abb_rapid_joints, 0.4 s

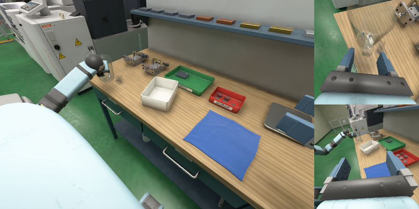R joints 27 13 -20 129 -109 64 -16, 472 -44 1180, 25 97 -7, 97 -25 -3, 94. L joints -16 50 33 111 -164 80 50, 436 764 1001, 42 65 -63, 84 -54 0, 60. Torso joints 311. Camera 129 55 1386, 54 48 -69, 66 -75 0
T_ROB_R: MoveAbsJ [27.3,13.2,-20.4,129.2,-108.8,64.3,-16.2], vmax, fine, tool0;
T_ROB_R: g_MoveTo 94.0;
T_ROB_L: MoveAbsJ [-16.4,49.5,33.3,111.3,-163.8,79.5,49.6], vmax, fine, tool0;
T_ROB_L: g_MoveTo 60.0;
Set_torso [311.2];

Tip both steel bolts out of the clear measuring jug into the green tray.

T_ROB_L: MoveAbsJ [-16.6,52.0,29.6,105.5,-163.8,74.0,52.7], vmax, fine, tool0;
